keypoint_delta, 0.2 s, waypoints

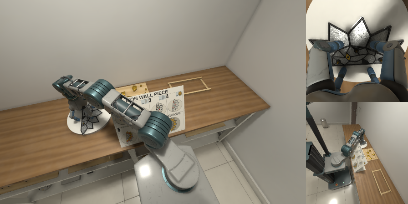R -464 699 453, 0 100 0, -55 0 -84, 105, tips 0 -62 157, 61 0 157, 0 61 158, -62 0 158. Base. Camera 741, 0 79 62, 100 0 0

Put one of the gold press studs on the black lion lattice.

R504484502496500494503500506t500506500i494500500m500494500r506500500 B500500500
